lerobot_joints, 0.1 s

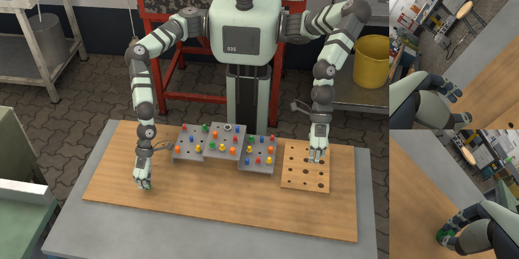R joints 94 32 60 67 38 11 -48, 661 -258 887, -1 0 -100, 100 -8 -1, 6, tips 13 29 105, 20 47 106, 6 49 106, -8 34 55. L joints 142 37 24 102 35 -1 -28, 572 301 1053, 0 -1 -100, -100 -9 0, 26, tips 12 -19 104, 20 -58 105, 5 -59 105, -8 -34 55. Torso joints 772. Base. Camera 1514 213 2103, -67 -21 -71, -23 97 -7
{"right_j1.pos": 94.5, "right_j2.pos": 32.5, "right_j3.pos": 59.7, "right_j4.pos": 66.9, "right_j5.pos": 38.0, "right_j6.pos": 10.8, "right_j7.pos": -47.8, "right_grip.pos": 8, "right_thumb_x.pos": 12.9, "right_thumb_y.pos": 29.0, "right_thumb_z.pos": 105.0, "right_index_x.pos": 20.1, "right_index_y.pos": 47.3, "right_index_z.pos": 105.7, "right_middle_x.pos": 5.6, "right_middle_y.pos": 48.8, "right_middle_z.pos": 105.8, "right_ring_x.pos": -8.3, "right_ring_y.pos": 33.7, "right_ring_z.pos": 55.0, "left_j1.pos": 142.4, "left_j2.pos": 37.3, "left_j3.pos": 23.5, "left_j4.pos": 101.6, "left_j5.pos": 34.5, "left_j6.pos": -0.9, "left_j7.pos": -27.8, "left_grip.pos": 33, "left_thumb_x.pos": 12.5, "left_thumb_y.pos": -19.4, "left_thumb_z.pos": 104.5, "left_index_x.pos": 19.9, "left_index_y.pos": -58.4, "left_index_z.pos": 105.5, "left_middle_x.pos": 5.0, "left_middle_y.pos": -58.5, "left_middle_z.pos": 104.9, "left_ring_x.pos": -8.2, "left_ring_y.pos": -34.0, "left_ring_z.pos": 55.3, "t1.pos": 772.3, "forward.pos": 0.0, "left.pos": 0.0, "turn_left.pos": 0.0}

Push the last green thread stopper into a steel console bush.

{"right_j1.pos": 94.5, "right_j2.pos": 32.5, "right_j3.pos": 59.7, "right_j4.pos": 66.8, "right_j5.pos": 38.1, "right_j6.pos": 10.7, "right_j7.pos": -47.8, "right_grip.pos": 0, "right_thumb_x.pos": 13.0, "right_thumb_y.pos": 36.4, "right_thumb_z.pos": 103.3, "right_index_x.pos": 19.7, "right_index_y.pos": 46.0, "right_index_z.pos": 105.2, "right_middle_x.pos": 5.5, "right_middle_y.pos": 44.8, "right_middle_z.pos": 104.6, "right_ring_x.pos": -8.3, "right_ring_y.pos": 33.7, "right_ring_z.pos": 52.5, "left_j1.pos": 142.4, "left_j2.pos": 37.2, "left_j3.pos": 23.5, "left_j4.pos": 101.5, "left_j5.pos": 34.5, "left_j6.pos": -0.9, "left_j7.pos": -27.8, "left_grip.pos": 33, "left_thumb_x.pos": 12.6, "left_thumb_y.pos": -19.5, "left_thumb_z.pos": 104.5, "left_index_x.pos": 19.9, "left_index_y.pos": -59.0, "left_index_z.pos": 105.4, "left_middle_x.pos": 5.0, "left_middle_y.pos": -57.9, "left_middle_z.pos": 104.9, "left_ring_x.pos": -8.2, "left_ring_y.pos": -34.0, "left_ring_z.pos": 55.4, "t1.pos": 772.2, "forward.pos": -0.1, "left.pos": 0.0, "turn_left.pos": 0.0}
